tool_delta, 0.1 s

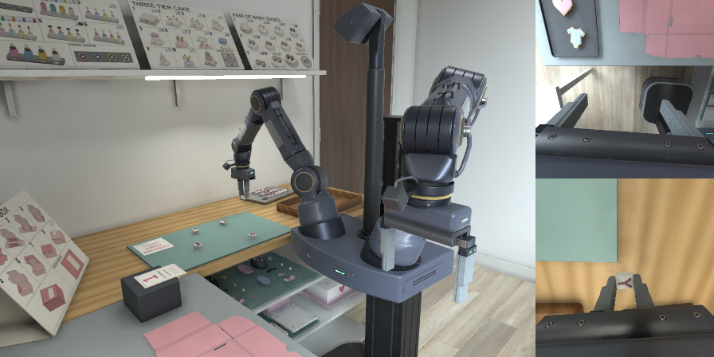R -124 457 1608, 0 100 0, -73 0 69, 25. L 225 287 516, 0 100 0, -58 0 82, 110. Base. Camera 1339, -1 23 97, 100 4 0

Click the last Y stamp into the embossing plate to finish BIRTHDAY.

R442507501500500498475 L500500500 B500500500
